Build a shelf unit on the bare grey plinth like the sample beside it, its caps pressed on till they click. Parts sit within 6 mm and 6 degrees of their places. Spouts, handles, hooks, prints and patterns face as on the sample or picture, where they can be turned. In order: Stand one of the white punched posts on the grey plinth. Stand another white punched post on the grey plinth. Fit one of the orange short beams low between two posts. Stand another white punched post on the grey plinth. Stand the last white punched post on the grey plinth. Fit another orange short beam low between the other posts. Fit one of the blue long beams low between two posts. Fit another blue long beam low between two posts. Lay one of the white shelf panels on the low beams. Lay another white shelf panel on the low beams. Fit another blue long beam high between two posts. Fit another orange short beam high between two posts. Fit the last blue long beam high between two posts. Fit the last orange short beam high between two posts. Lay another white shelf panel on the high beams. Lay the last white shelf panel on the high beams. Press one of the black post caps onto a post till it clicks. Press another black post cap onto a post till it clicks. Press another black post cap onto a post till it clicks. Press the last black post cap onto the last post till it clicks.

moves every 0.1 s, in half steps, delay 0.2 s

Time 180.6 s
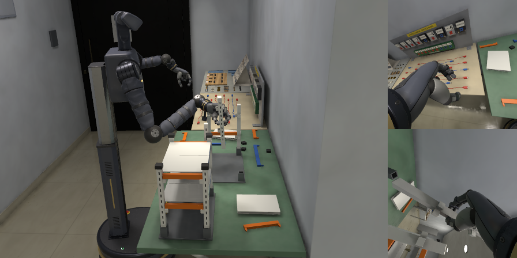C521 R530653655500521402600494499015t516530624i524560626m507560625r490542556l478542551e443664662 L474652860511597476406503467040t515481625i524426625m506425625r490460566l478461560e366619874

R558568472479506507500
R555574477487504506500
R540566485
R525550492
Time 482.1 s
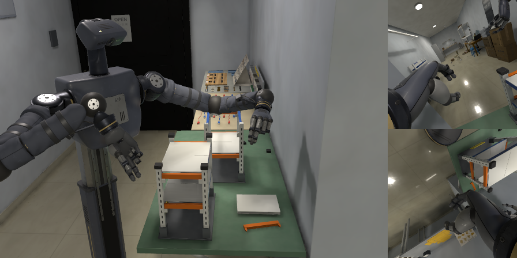C521 R453620475554551433511575566040t515519624i524574625m506574626r490540566l479539560e362606462 L548630551475584451506552585039t515480624i524426625m507426625r490460566l478461560e516627652

R498500498 B500500520
R496500499 B500500509
R495500497500502500500 L497498496
hold
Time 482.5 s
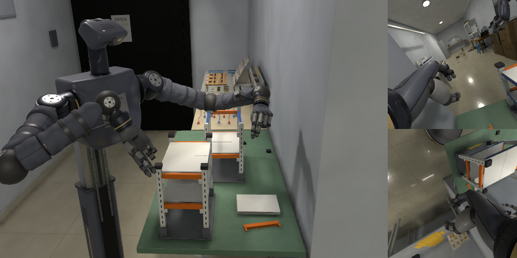C521 R461620479559551437507575566040t515519624i524574625m506574626r490540566l479539560e371606460 L550630561478584450500552586039t515480624i524426625m507426625r490460566l478461560e512627660

L500500498
hold
hold
hold
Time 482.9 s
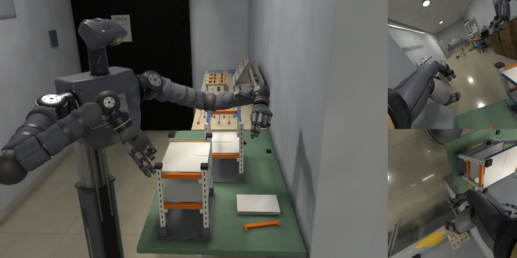C521 R460620478558551436507575566040t515519624i524574625m506574626r490540566l479539560e371606460 L550630561478584450500552586039t515480624i524426625m507426625r490460566l478461560e512627660

hold
hold
L500500498504498499500
L500504498508496497500
L503514493514492496500
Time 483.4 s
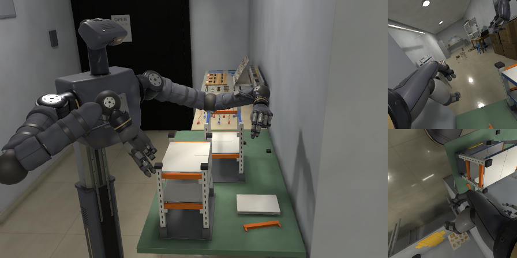C521 R460620479558551436507575566040t515519624i524574625m506574626r490540566l479539560e371606460 L550630560478584450500551586039t515480624i524426625m507426625r490460566l478461560e513627660

L506528489519488495500
L509552482525488494500
L511574480527488492500
L509592480525488492500
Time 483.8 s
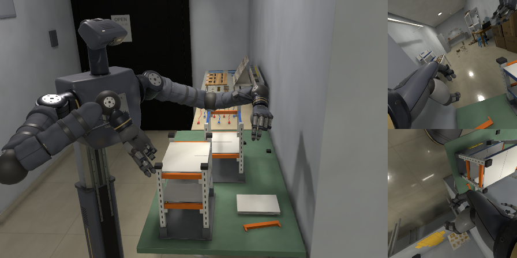C521 R460620479558551436507575566040t515519624i524574625m506574626r490540566l479539560e371606460 L551636559485591461495538592039t515480624i524426625m507426625r490460566l478461560e514625659

L508598485523490492500
L506592489519494495500
L505578491514496496500
L503556495508496497500
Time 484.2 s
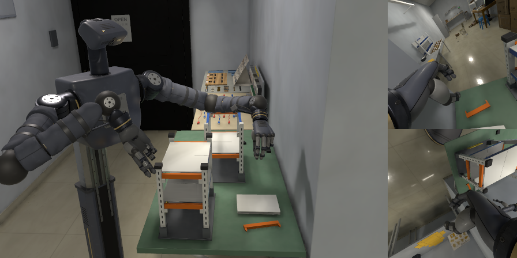C521 R460620478558551436507575566040t515519624i524574625m506574626r490540566l479539560e371606460 L553655556492597476490523597039t515480624i524426625m507426625r490460566l478461560e514629655

L502534498504498497500
L502516500
L500504500502500500500
hold
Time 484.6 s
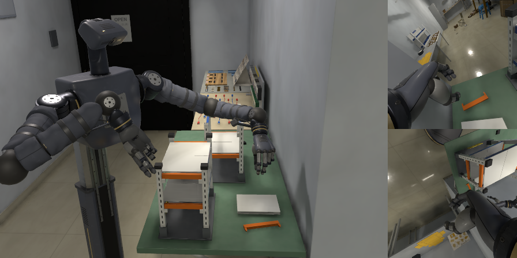C521 R460620479558551436507575566040t515519624i524574625m506574626r490540566l479539560e371606460 L554665555494598481489519598039t515480624i524426625m507426625r490460566l478461560e513632653

hold
Le503492504
Le509476509
Le514460514
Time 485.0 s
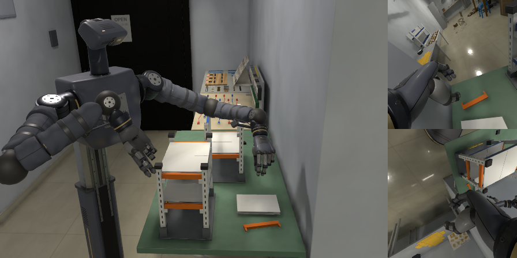C521 R460620479558551436507575566040t515519624i524574625m506574626r490540566l479539560e371606460 L554666555494598481489518598039t515480624i524426625m507426625r490460566l478461560e513631653

L500500500e516452514
Le514456510
Le511460508
Le511460506
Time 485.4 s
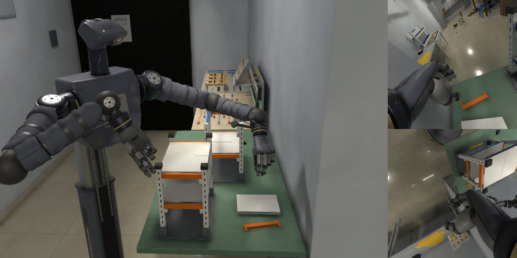C521 R460620479558551436507575566040t515519624i524574625m506574626r490540566l479539560e371606460 L554666555494598482489518598039t515480624i524426625m507426625r490460566l478461560e517622656

Le511460504
Le510464500
Le508464501
Le510464496
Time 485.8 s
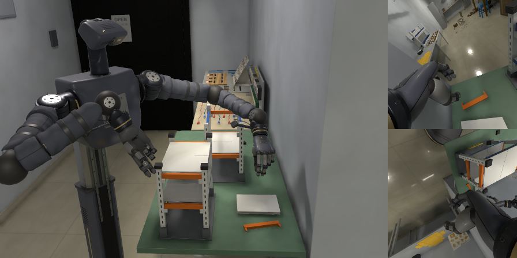C521 R460620479558551436507575566040t515519624i524574625m506574626r490540566l479539560e371606460 L554666555494598482489518598039t515480624i524426625m507426625r490460566l478461560e519613656

Le508464499
Le508468497
Le506468497
Le505468495
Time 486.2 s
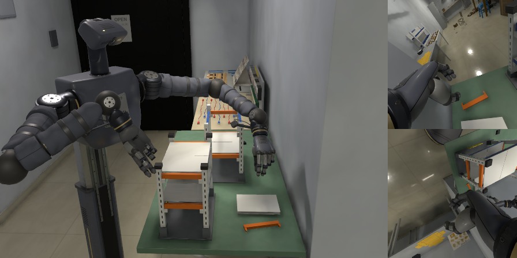C521 R460620479558551436507575566040t515519624i524574625m506574626r490540566l479539560e371606460 L554666555494598481489518598039t515480624i524426625m507426625r490460566l478461560e521606656

Le505466495
Le505470493
Le503472495
hold
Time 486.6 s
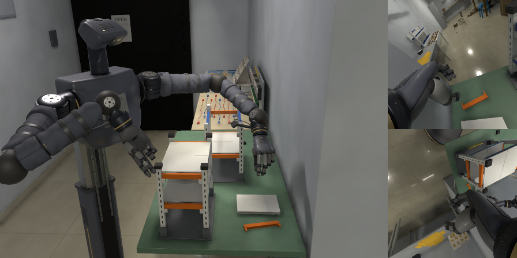C521 R460620479558551436507575566040t515519624i524574625m506574626r490540566l479539560e371606460 L554666555494598481488518598039t515480624i524426625m507426625r490460566l478461560e522599655

hold
hold
hold
L502508500502500500500
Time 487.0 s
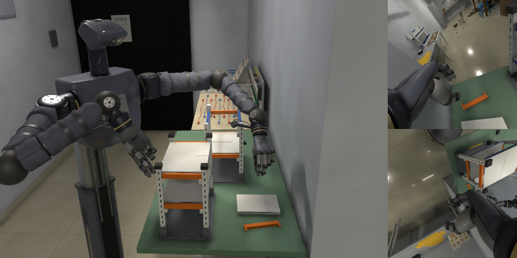C521 R460620479558551436507575566040t515519624i524574625m506574626r490540566l479539560e371606460 L554666555494598481489518598039t515480624i524426625m507426625r490460566l478461560e522597654

L502520498506498497500
L503544495510498496500
L505564491512500496500
L507586491512498496500e511520456
L507600491512498496500e512526445
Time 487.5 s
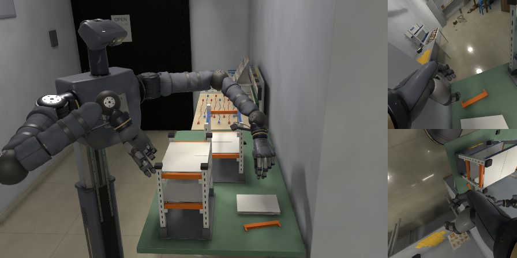C521 R460620479558551436507575566040t515519624i524574625m506574626r490540566l479539560e371606460 L555674554496599487488512599039t515480624i524426625m507426625r490460566l478461560e524599649

L509604491512498496500e506540448
L509606491512498496500e502552447
L509604492510498496500e498560448
L507600493506496497500e492564453
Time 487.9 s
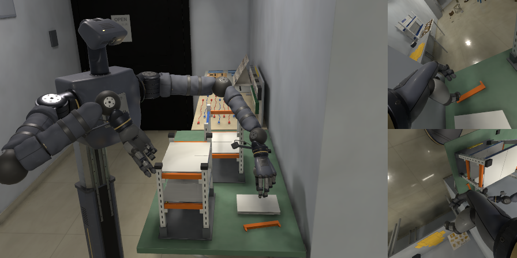C521 R460620479558551436507575566040t515519624i524574625m506574626r490540566l479539560e371606460 L557694553498600495487505599039t515480624i524426625m507426625r490460566l478461560e525608638

L503584495504498497500
L502564498
L502540500
L500522502
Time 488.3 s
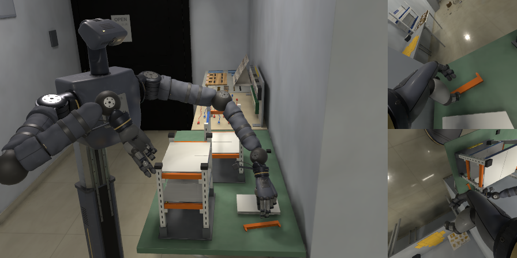C521 R460620478558551436507575566040t515519624i524574625m506574626r490540566l479539560e371606460 L558714551499600500486500599039t515480624i524426625m507426625r490460566l478461560e523621629

L500508500500498500500
hold
hold
hold
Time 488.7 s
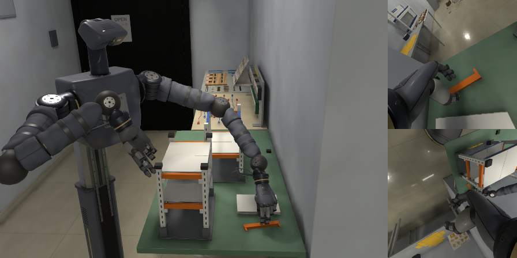C521 R460620479558551436507575566040t515519624i524574625m506574626r490540566l479539560e371606460 L558718552499600500485500599039t515480624i524426625m507426625r490460566l478461560e522623628

L500508502
L500518502502500498500
L500526500
L500528500
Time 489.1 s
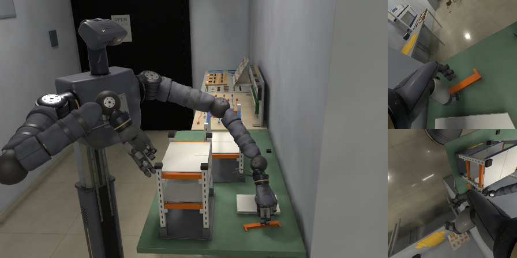C521 R460620479558551436507575566040t515519624i524574625m506574626r490540566l479539560e371606460 L558720552500600500485500599039t515480624i524426625m507426625r490460566l478461560e521625628

L500522500
L500514500
hold
hold
